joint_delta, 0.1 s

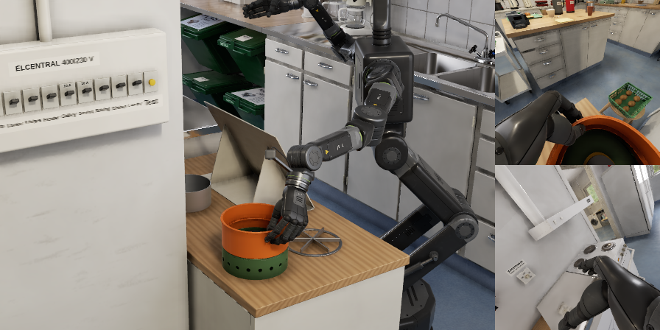R joints 32 76 19 121 -103 65 -84, 449 -346 1264, 60 73 -33, 78 -62 5, 96, tips 15 -12 123, 21 106 124, 4 106 125, -13 107 122, -28 104 102. L joints 65 75 -52 30 62 -51 78, 396 884 921, 53 4 -85, 28 -95 13, 0, tips 16 -39 124, 21 -53 126, 4 -52 124, -12 -47 120, -28 -49 109. Torso joints 263. Base. Camera 415 2568 1782, 2 -93 -37, -100 -3 1

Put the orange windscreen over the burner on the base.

R500500500500500500500500 L504496502492501498496500t500501500i500499500m500498500r500498500l500497500
